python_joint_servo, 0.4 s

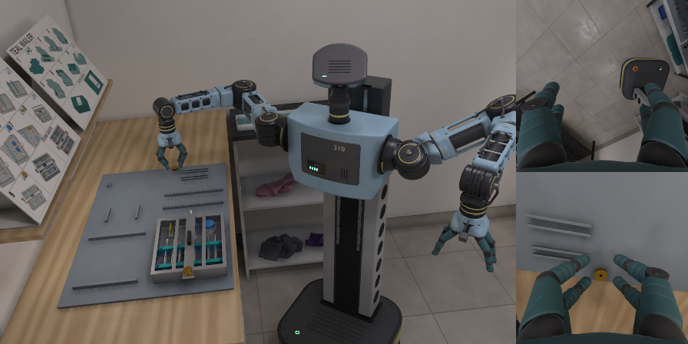R joints 84 134 -82 104 96 -92 13, 150 -628 58, 1 1 -100, 73 -68 0, 31, tips 19 -24 131, 19 24 131, -19 24 131, -19 -24 131. L joints 50 134 -47 132 117 -80 96, 251 440 111, 0 0 -100, 0 -100 0, 112, tips 19 66 131, 19 -66 131, -19 -66 131, -19 66 131. Torso joints 604. Base. Camera 1334 570 980, -71 -49 -51, -53 84 -6
right.servo_j([1.459, 2.345, -1.436, 1.811, 1.670, -1.602, 0.220])
right.gripper.move(0.031)
right.move_thumb(0.019, -0.024, 0.131)
right.move_index(0.019, 0.024, 0.131)
right.move_middle(-0.019, 0.024, 0.131)
right.move_ring(-0.019, -0.024, 0.131)
left.servo_j([0.869, 2.340, -0.828, 2.308, 2.047, -1.397, 1.678])
left.gripper.move(0.112)
left.move_thumb(0.019, 0.066, 0.131)
left.move_index(0.019, -0.066, 0.131)
left.move_middle(-0.019, -0.066, 0.131)
left.move_ring(-0.019, 0.066, 0.131)
torso.move(0.604)
base.move(0.000, 0.000, 0.000)

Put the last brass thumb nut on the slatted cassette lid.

right.servo_j([1.460, 2.360, -1.486, 1.666, 1.649, -1.568, -0.031])
right.gripper.move(0.032)
right.move_index(0.019, 0.023, 0.131)
